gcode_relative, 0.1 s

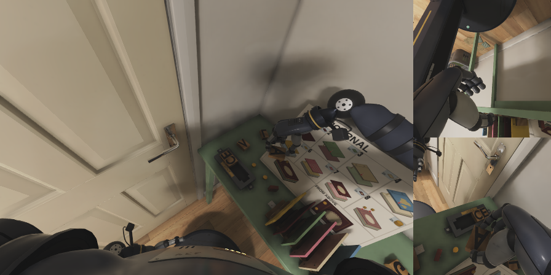R 433 -212 188, -21 -1 -98, 25 97 -6, 29, tips 14 16 124, 15 76 125, 6 45 62, -10 43 56, -22 42 51. L 143 89 -29, 41 -91 5, 44 25 86, 50, tips 15 -14 124, 21 -79 125, 4 -79 125, -12 -80 122, -27 -82 109. Base. Head 5 54. Camera 123 7 664, 58 5 -81, 9 -100 0

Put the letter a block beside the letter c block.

T1 G91 G1 X0.0 Y0.0 Z0.0 A0.0 B0.0 C0.0 S14.2
T2 G91 G1 X0.0 Y0.0 Z0.0 A0.0 B0.0 C0.0 S50.1
M100 (base) 0.0 0.0 1.1
